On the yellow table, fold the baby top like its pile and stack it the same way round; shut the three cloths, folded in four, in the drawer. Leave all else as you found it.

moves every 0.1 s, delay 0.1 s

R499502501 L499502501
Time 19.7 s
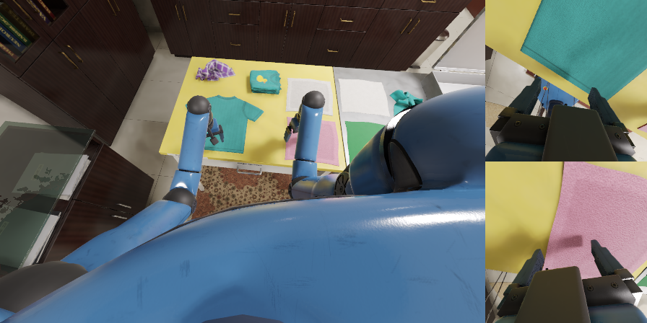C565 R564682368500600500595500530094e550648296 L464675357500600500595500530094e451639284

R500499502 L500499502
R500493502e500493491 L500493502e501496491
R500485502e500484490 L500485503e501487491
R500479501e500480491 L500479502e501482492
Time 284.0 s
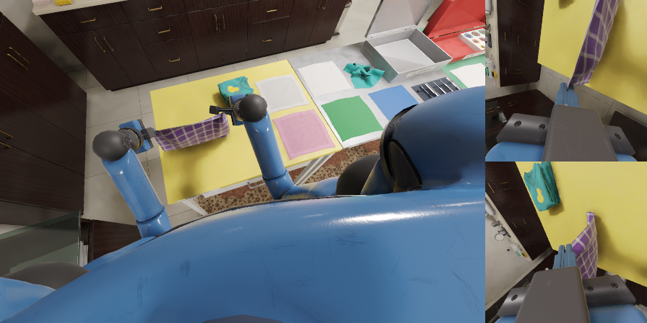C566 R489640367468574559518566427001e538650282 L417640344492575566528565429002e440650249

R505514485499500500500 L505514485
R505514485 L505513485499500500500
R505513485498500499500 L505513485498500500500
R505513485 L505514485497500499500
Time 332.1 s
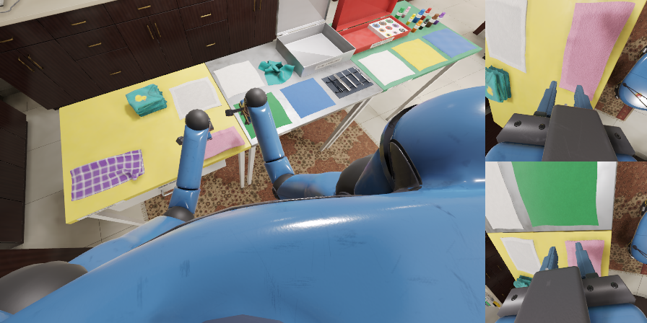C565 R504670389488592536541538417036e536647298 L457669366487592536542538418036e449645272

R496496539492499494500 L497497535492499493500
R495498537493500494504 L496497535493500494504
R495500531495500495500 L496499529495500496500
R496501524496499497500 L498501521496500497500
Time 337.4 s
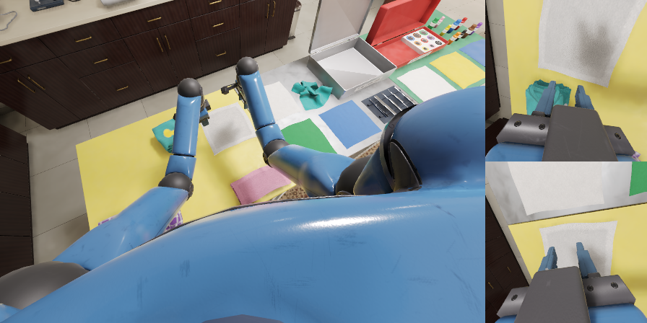C566 R504668403497597522546521414040e530634317 L457668379498597523546521414040e451632289

R500523500e500520500 L500523500e500520500
R500526500e500521500 L500526501e500521500
R500526500e500521500 L500526500e500521500
R500523500e500520500 L500523500e500520500
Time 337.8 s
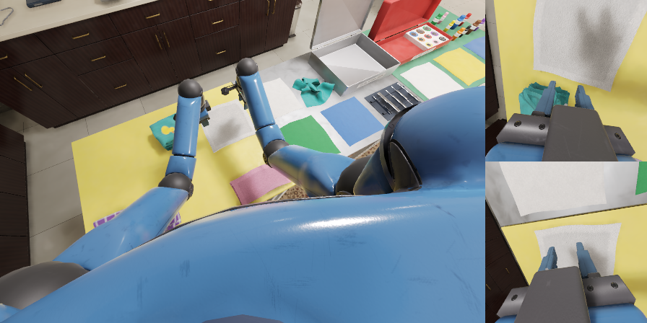C566 R504669403497597522546521414040e530634317 L457669379497597523546522414040e450632289

R500517499e499519502 L500518500e500519502
R500509499e499514502 L500509500e500514503
hold
hold
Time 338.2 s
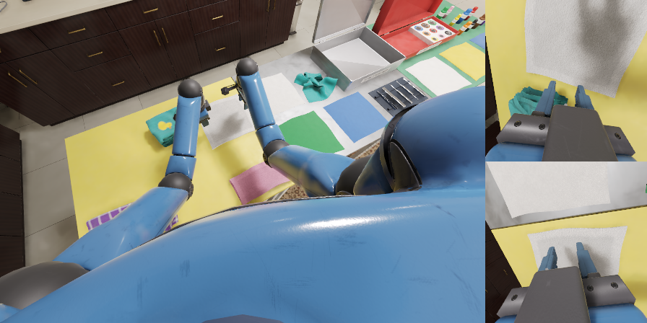C566 R504668403497597522546521414040e530634317 L457668379497597523546521414040e451632289

hold
hold
R501512502495500500500 L502512502495500499500
R502522503490501499500 L503522505490501497500
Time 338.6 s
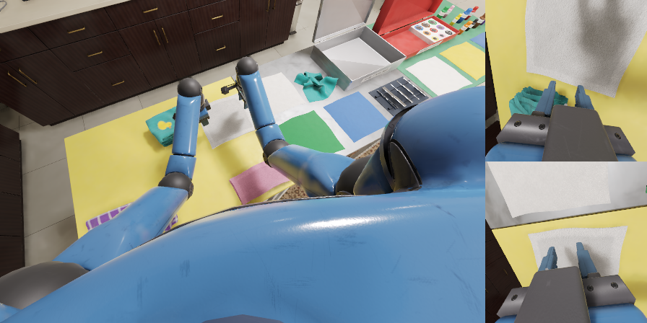C566 R504668403497597522546521414040e530634317 L457667379497597523546522414040e451632289

R502525504488501499500 L503526506489501496500
R502525503488501499500 L502525504490501496500
R502524501491500499500 L502525501492501497500
R501522499494500499500 L501522500494500498500
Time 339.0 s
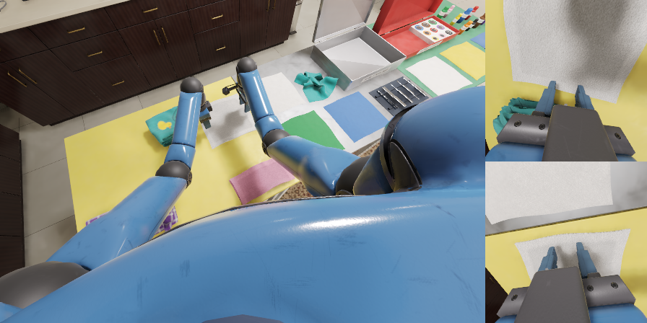C566 R504678404499600506545506411040e529627325 L458677381502600508545506411040e450625297

R501514499497500499500 L500514499
hold
hold
hold
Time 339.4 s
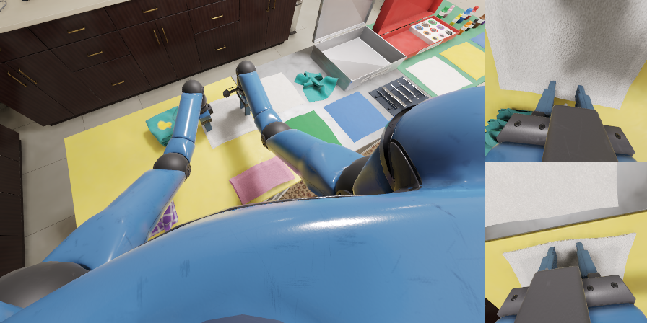C566 R505683405500600500545500411040e528624328 L458683381504600502545500411040e450622300

R500502500
hold
R500501499
R501501498
hold
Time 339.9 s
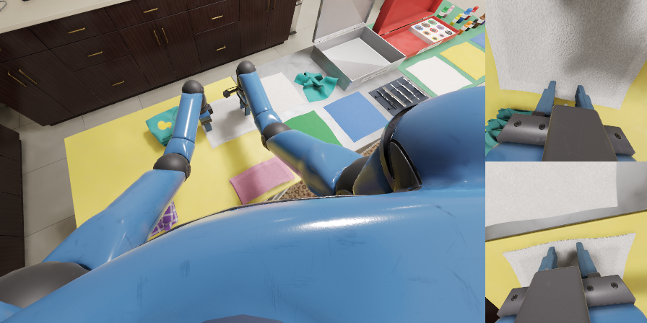C566 R505683404500600500545500411040e528624328 L458683381504600502545500411040e450622300

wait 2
R500502500 L500502500
R500504500 L500504500
R500505500 L501505500
R500506500 L501505500
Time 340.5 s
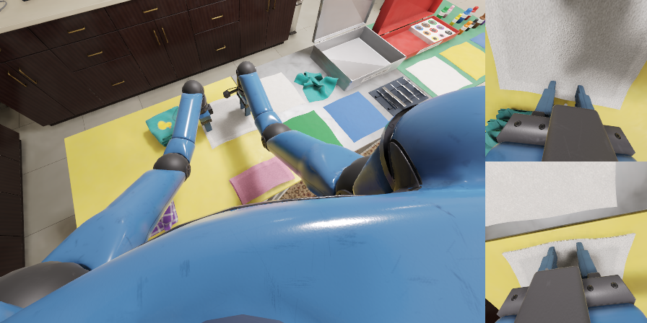C566 R505684404500600500545500411040e529625328 L458684381504600503545500411040e450622300

R500506500500500500495 L500506500500500499495
R500506500
L500506500499500500500
L500507500
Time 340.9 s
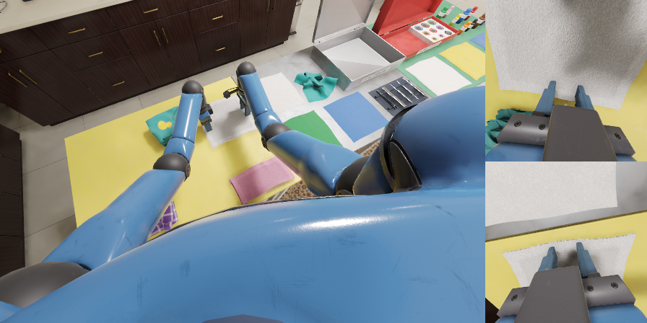C566 R505684405500600501545501411040e529625328 L458684382505600503545500411040e450622301

hold
hold
R500507501499500500496 L500506501500500500496
hold
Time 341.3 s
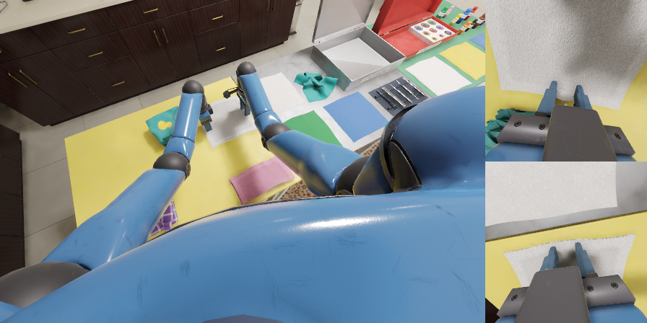C566 R505684405500600501545501411032e529625328 L458684382504600502545500411032e450622301

R500506500
L500507501
R500507500500500500496 L500507501500500500496
L500506500
hold
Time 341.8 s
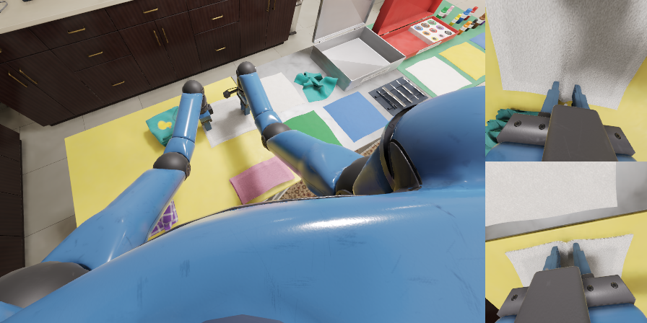C566 R505684405500600501545501411028e529625328 L458684382504600502545500411028e450622301

hold
R500506500499500500496 L500507501499500500496
hold
hold
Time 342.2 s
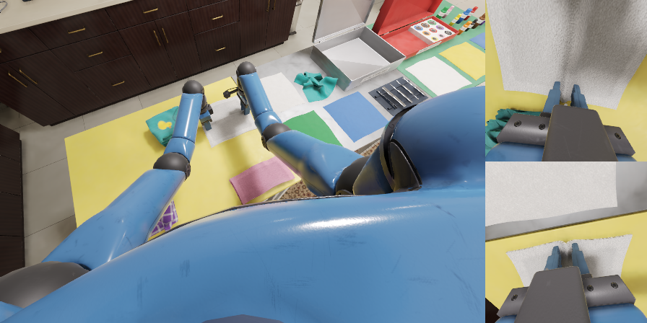C566 R505684405500600500545501411024e529625328 L458684382504600502545500411024e450621302

hold
R500507501500500499496 L500506501500500499496
hold
L500506500500500500500
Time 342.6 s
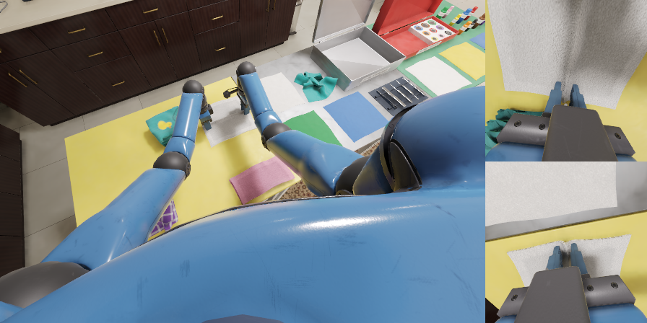C566 R505684405500600501545500411020e528625329 L458684382505600502545500411020e450621302

R500506500 L500507500
R500506500499500500496 L500507501500500500495
hold
hold
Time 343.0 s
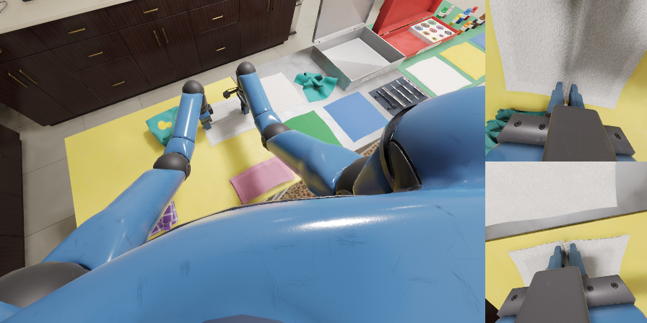C566 R505684405500600500545500411016e528625328 L458684382504600503545500411015e450622301

hold
R500507501500500500495 L500506500500500500496
hold
hold
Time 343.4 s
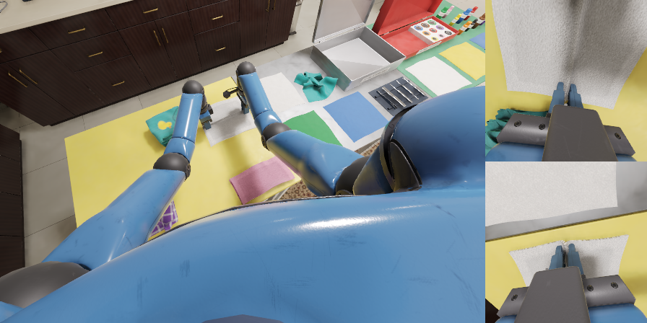C566 R505684405500600501545500411012e528625329 L458684382504600503545501411012e450622301

R500506500 L500507501
R500506500499500500497 L500507501499500500497
R500507500
hold
R500507500500500500500
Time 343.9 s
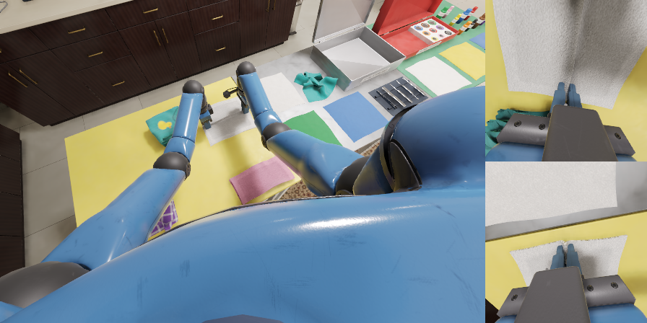C566 R505684405500600500545500411008e528624329 L458684382504600502545500411009e450621302

R500507500500500500497 L500506500500500500497
hold
hold
L500507500
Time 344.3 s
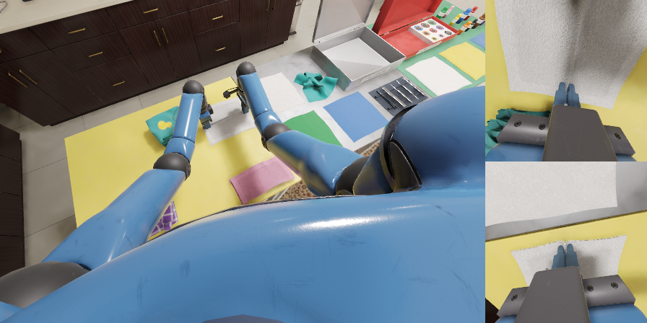C566 R505684405500600501545501411005e529625328 L458684382504600503545501411005e450622301

R500506501
R500506501499500500490 L500507500499500499490
hold
R500507501
L500506500500500500500
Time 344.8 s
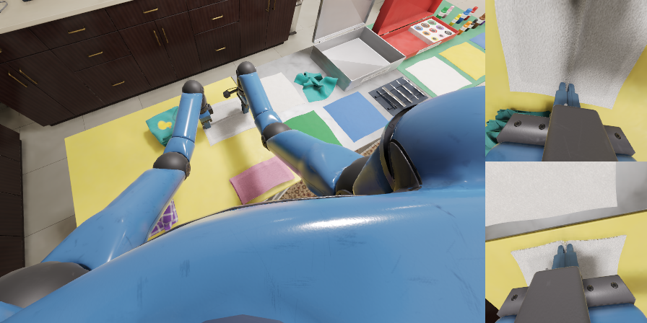C566 R505684405500600500545500411004e528624329 L458684382505600502545500411004e450621302

hold
hold
hold
R500502500501500500500 L500502500500500501500
R500497500502500501500 L500497500501500501500
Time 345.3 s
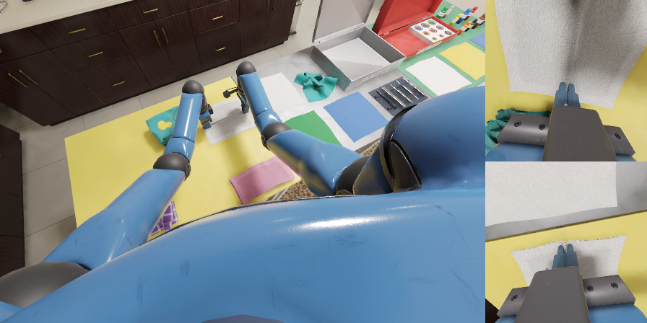C566 R505684405500600500545500411004e528624329 L458684382505600503545500411004e450622301

R500490501503500501500 L500490501502500502500
R500482501503500502500 L500483500503500503500
R500479500504500502500 L500479500504500503500
R500478500505500502500 L500478500504500503500
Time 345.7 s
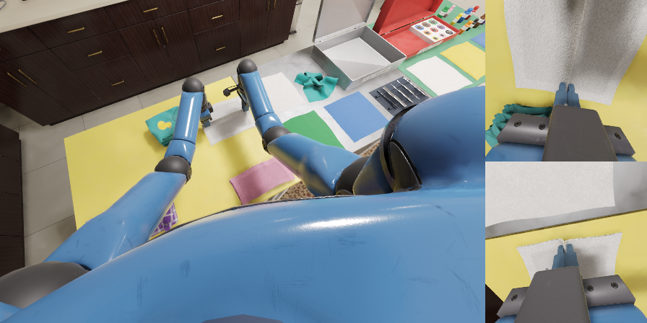C566 R505679404498600504545504411004e530627325 L458679381502600505545504411004e451624298

R499478501505500502500 L500478500504500503500
R499479501505500502500 L499479501505500504500
R500480501505500503500 L499479501505500504500
R500479501506500503500 L500479501505500505500
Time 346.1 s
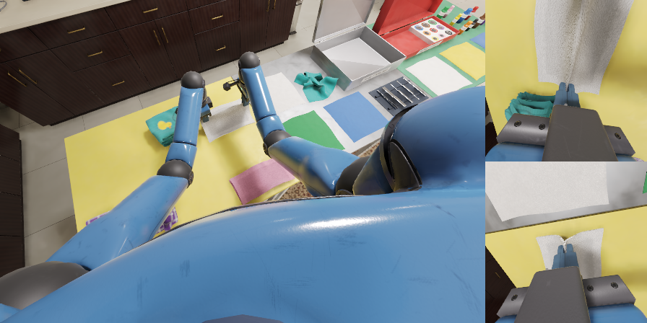C566 R505669404495599511545512411004e530629323 L458669382497599512545512411004e452626296

R500478501506500503500 L500479501505500505500
R499479501506500503500 L500479501505500505500
R498480503507500504500 L499480502506500505500
R498482505507500504500 L498482504507500504500
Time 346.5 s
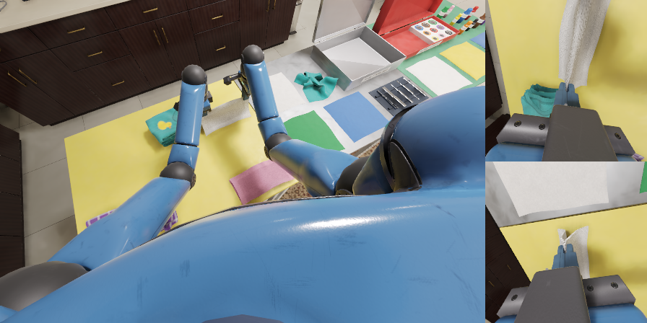C566 R504659405491598520544522413004e531631321 L458659382491598519544522413004e453627295

R498486505506500503500 L497486504507500503500
R498491504505500502500 L498491504505500503500
R498496502 L499496502
R499500501501500501500
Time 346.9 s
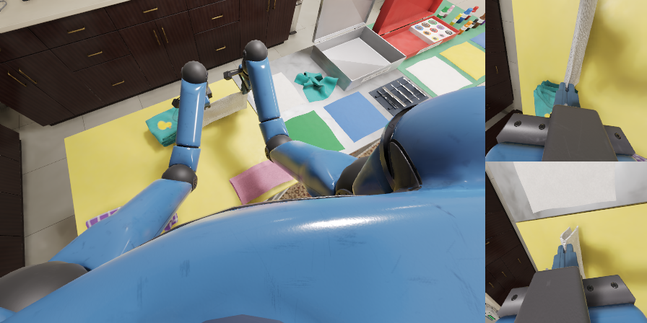C566 R504652407486595528543531415004e532632321 L457652384486595528542531415004e454628294

hold
hold
hold
L500501500
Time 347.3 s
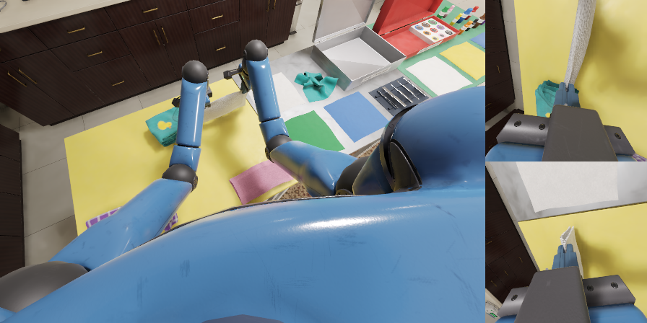C566 R503652407486595529543532415004e532632320 L457652384485595528542532415004e454628294

R500500500 L500501499501500500500
R500500499 L500500498
L500500498
hold
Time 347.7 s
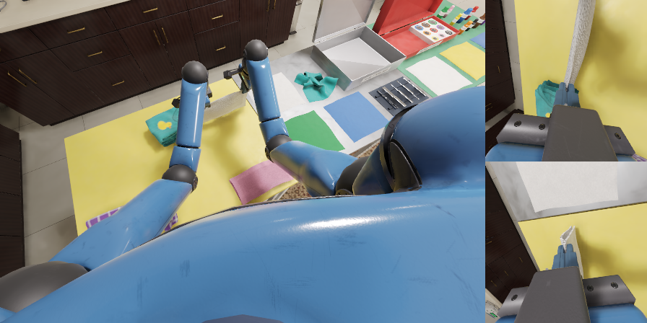C566 R503652407486595529543532415004e532632320 L457652383486595529542532415004e454628293

L500501499
hold
hold
hold
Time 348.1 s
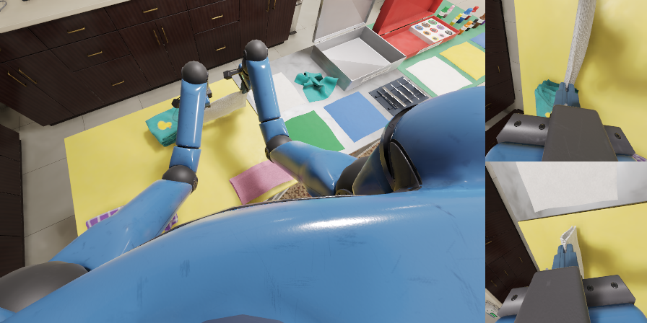C566 R503652407486595529543532415004e532632320 L457652383486595529542532415004e454628293

hold
hold
B495499500
B483497500
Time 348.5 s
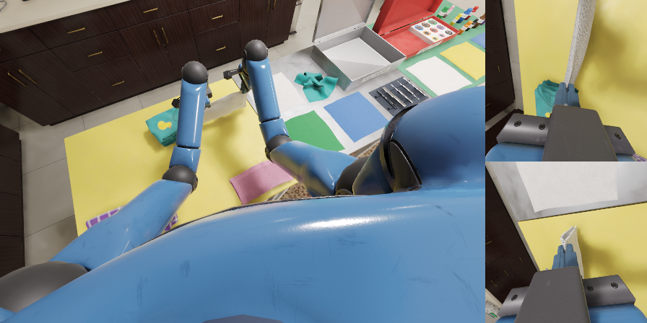C566 R503652407486595529543532415004e532632320 L457652383486595529542532415004e454628293

B468495500
B455493500
B447491500
B445491501
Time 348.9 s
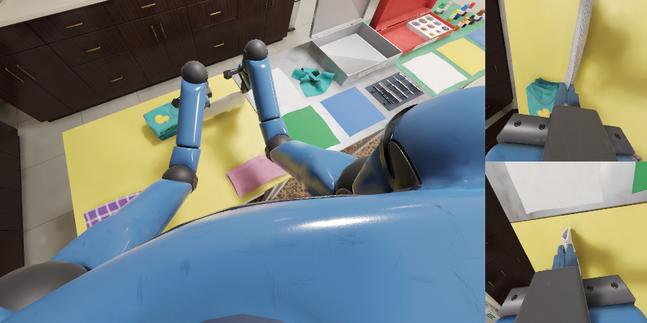C566 R504653406486595528543531415004e533631319 L458653382486595528542531415004e455628291

B450492501
B460493500
B474495500
B489498500
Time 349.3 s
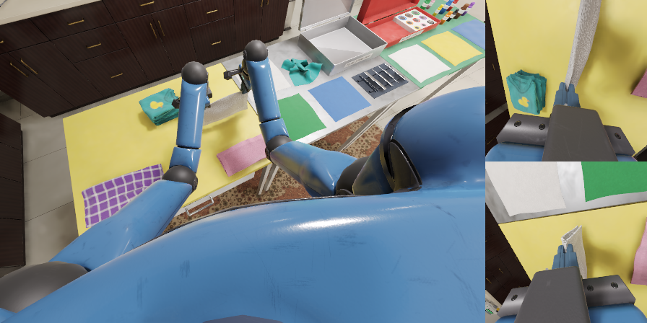C566 R503651408485594529543533416004e531632322 L457651384485594529542533415004e454628295

hold
hold
hold
hold
